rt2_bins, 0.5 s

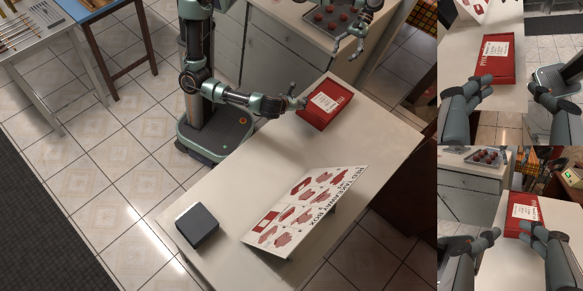R 480 -152 1010, 19 80 -56, 98 -11 17, 30, tips 0 -24 145, 12 23 147, -12 23 146. L 548 186 1012, -7 -70 -71, -96 24 -14, 58, tips 0 39 145, 12 -37 146, -12 -37 146. Base. Camera 611 -999 2024, -25 43 -87, 85 52 1

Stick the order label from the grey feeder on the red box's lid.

0 127 128 129 128 128 128 194 128 128 128 128 128 128 128 128 128 127 128 128 128 128 128 137 128 128 128 128 128 128 128 128 128 128 128 128
